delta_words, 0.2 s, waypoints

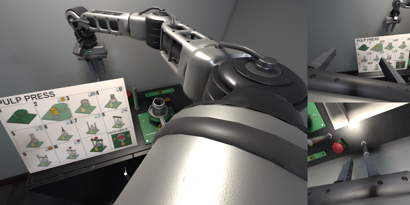R -249 329 497, 0 100 -1, -98 0 -19, 31. L -404 128 3, -26 39 88, 94 30 14, 110. Base. Head -57 47. Camera 552, 0 73 68, 100 0 0

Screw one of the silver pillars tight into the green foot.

R left 18 away 12 tipaway 1 ccw 4 tipleft 1 L right 0 B500500500
